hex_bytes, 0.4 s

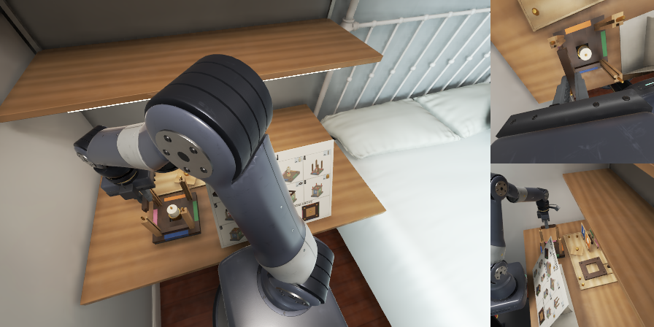R -291 534 278, 0 100 1, 97 0 24, 13. Base. Camera 735, 0 80 60, 100 0 0

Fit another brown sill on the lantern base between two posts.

7FC7548708128187F4FFF800800800
